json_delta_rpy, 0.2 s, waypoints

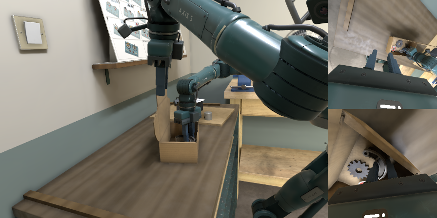R 480 -71 824, -1 0 -100, -60 -80 0, 23. L 502 226 1083, 15 -24 -96, 4 -97 25, 31. Base. Camera 374 729 1165, 24 -94 -26, -97 -23 -7

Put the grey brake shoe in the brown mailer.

{"right": {"position": {"x": -0.1, "y": -0.3, "z": -1.5}, "rotation": {"roll": -0.3, "pitch": -0.1, "yaw": 0.0}, "grip": 0.31}, "left": {"position": {"x": 0.1, "y": 0.0, "z": 0.1}, "grip": 0.00}, "base": {"forward": -0.1, "left": -0.1, "turn_left": 0.0}}
